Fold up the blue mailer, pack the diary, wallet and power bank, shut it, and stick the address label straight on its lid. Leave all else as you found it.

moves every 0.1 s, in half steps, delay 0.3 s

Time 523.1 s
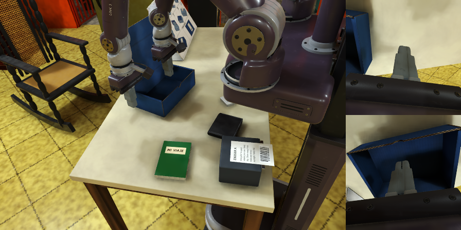C541 R483630451501600503441503419000e519514449 L453629405502600502441503420000e480508393

R486494441
R493496470
R498496490
hold
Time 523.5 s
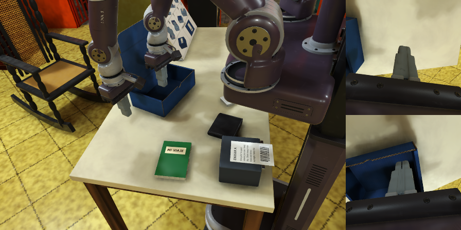C541 R478628434497600497440496420000e520514441 L451628398504600504440506420000e479507388

hold
R503500501
hold
L504498500
hold
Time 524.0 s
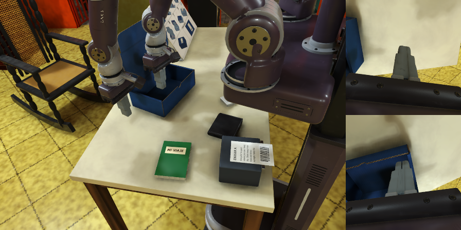C541 R477627432497600496440495420000e520514440 L451628398503600504440505420000e479507388

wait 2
R503500501 B499499504
B498497514
B495494529
B493491544
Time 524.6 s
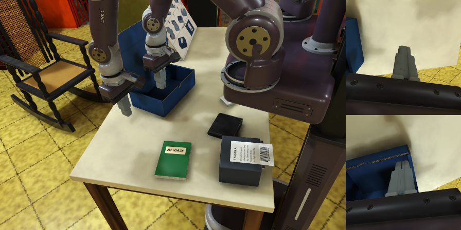C541 R477627432497600496440495420000e520514440 L452628398503600504440505420000e479507387

B491488556
B489486565
R503498503 B488486570
L503498501 B489486572
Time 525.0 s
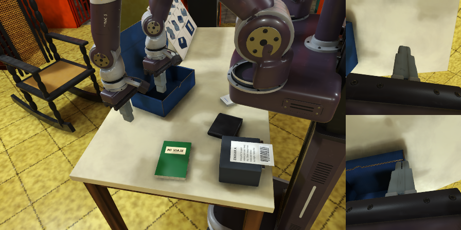C541 R478628424497600495448495415000e520514435 L456628387503600504448505415000e486507378

B489486569
B490487562
B492489552
B494492539
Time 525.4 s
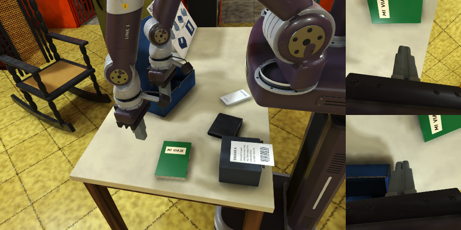C541 R483627406498600495467495406000e522514426 L470628366502600505467505406000e500507362

B496495524
hold
hold
hold
